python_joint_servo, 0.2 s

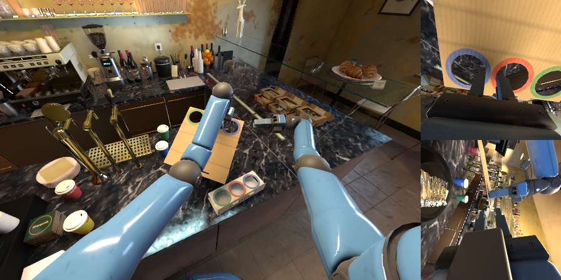R joints 26 61 30 87 -109 155, 693 -281 1256, 12 99 -6, -40 10 91, 23. L joints -29 63 59 -7 -100 2, 714 -114 1255, 39 -9 -92, 41 91 9, 27. Torso joints 785. Base. Head -5 43. Camera 113 -7 1716, 72 -6 -69, -8 -100 0
right.servo_j([0.454, 1.060, 0.517, 1.513, -1.905, 2.711])
right.gripper.move(0.023)
left.servo_j([-0.514, 1.108, 1.030, -0.116, -1.742, 0.032])
left.gripper.move(0.027)
torso.move(0.785)
base.move(0.000, 0.000, 0.000)
head.move(-0.080, 0.759)

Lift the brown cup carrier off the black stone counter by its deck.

right.servo_j([0.455, 1.062, 0.513, 1.512, -1.905, 2.709])
left.servo_j([-0.524, 1.119, 1.020, -0.119, -1.735, 0.033])
left.gripper.move(0.023)
